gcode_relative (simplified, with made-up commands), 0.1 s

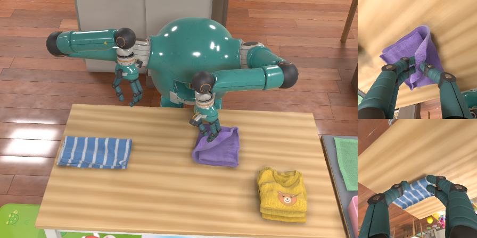R 401 -240 919, 20 0 -98, 49 87 10, 37, tips 0 -28 146, 12 27 147, -12 26 147. L 514 57 862, 3 14 -99, -63 -77 -13, 2, tips 0 12 147, 12 -7 148, -12 -7 148. Base. Camera 1650 -30 1993, -73 -1 -68, -4 100 2

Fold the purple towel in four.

T1 G91 G1 X0.0 Y0.0 Z0.0 A0.0 B0.0 C0.0 S37.7
T2 G91 G1 X3.0 Y5.5 Z1.7 A-1.7 B1.7 C-2.0 S0.0
